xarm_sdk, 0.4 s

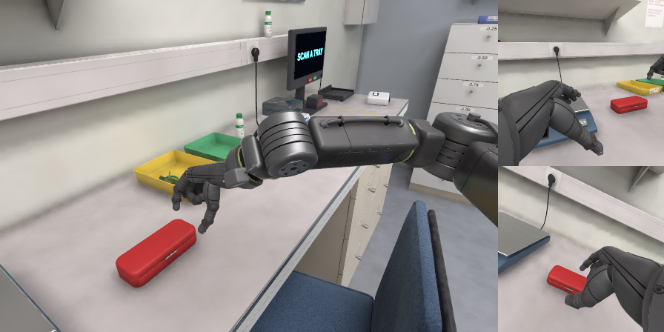R 558 -198 152, 26 33 -91, 97 -9 24, 33, tips 12 8 105, 13 71 105, 5 36 62, -8 34 56, -18 33 50. L 500 61 130, 33 -68 -66, -92 -8 -38, 81, tips 13 10 103, 18 -89 104, 3 -89 105, -11 -90 102, -24 -88 86. Camera 255 58 434, 52 -73 -45, -82 -57 -2
right.set_servo_cartesian([557.5, -198.3, 152.4, 165.1, -19.8, 90.0])
right.set_gripper_position(349)
right.move_thumb(12.5, 8.0, 104.9)
right.move_index(12.8, 70.9, 105.3)
right.move_middle(5.2, 36.4, 62.2)
right.move_ring(-8.1, 34.1, 55.6)
right.move_little(-17.9, 33.2, 49.7)
left.set_servo_cartesian([499.6, 61.3, 130.0, -149.8, -40.3, -105.9])
left.set_gripper_position(850)
left.move_thumb(12.6, 10.3, 103.3)
left.move_index(17.8, -89.0, 104.3)
left.move_middle(3.3, -89.5, 105.3)
left.move_ring(-10.6, -90.1, 102.1)
left.move_little(-23.7, -87.9, 85.8)

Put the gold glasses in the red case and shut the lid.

finish()
